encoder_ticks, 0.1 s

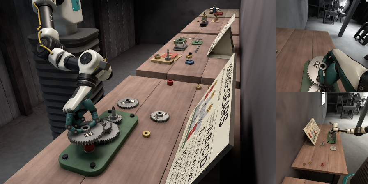R joints 24 42 58 -6 -78 118, 422 -718 957, 36 -25 -90, -57 -82 0, 12, tips 17 28 108, 17 66 109, 7 45 63, -10 43 55, -22 42 51. Torso joints 438. Base. Camera 709 -1219 1354, -21 87 -44, 97 22 -3
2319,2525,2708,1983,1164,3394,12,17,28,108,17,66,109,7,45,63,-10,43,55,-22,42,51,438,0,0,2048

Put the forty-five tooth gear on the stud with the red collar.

2320,2517,2690,1974,1181,3400,0,19,51,94,22,44,96,7,45,62,-10,44,55,-21,42,51,438,0,0,2048
